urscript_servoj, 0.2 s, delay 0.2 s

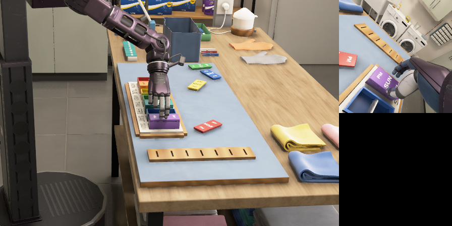R joints 94 100 -125 81 52 -64 107, 229 -671 85, 1 0 -100, -27 -96 0, 35, tips 13 17 104, 20 64 105, 5 64 105, -9 34 54, -18 33 49. Torso joints 744. Base. Camera -393 -2088 773, 38 83 -41, 92 -39 5
servoj([1.6465, 1.7450, -2.1862, 1.4202, 0.9115, -1.1111, 1.8723])
rq_move(145)
set_thumb([0.013, 0.017, 0.104])
set_index([0.020, 0.064, 0.105])
set_middle([0.005, 0.064, 0.105])
set_ring([-0.009, 0.034, 0.054])
set_little([-0.018, 0.033, 0.049])
set_torso([0.744])
set_base([0.000, 0.000, 0.0000])

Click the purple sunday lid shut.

servoj([1.6450, 1.7249, -2.1921, 1.4016, 0.9233, -1.1055, 1.8747])
rq_move(151)
set_thumb([0.013, 0.018, 0.105])
set_index([0.020, 0.060, 0.106])
set_middle([0.005, 0.059, 0.105])
set_ring([-0.009, 0.034, 0.055])
set_little([-0.018, 0.033, 0.050])
set_base([0.000, 0.000, -0.0001])
